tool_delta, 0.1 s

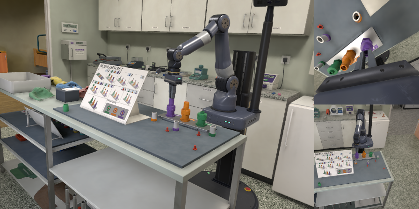R 98 279 1303, 0 100 0, -49 -1 87, 11. Base. Camera 421, 1 25 97, 100 -6 0

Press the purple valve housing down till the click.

R498500511500500500499 B500500500
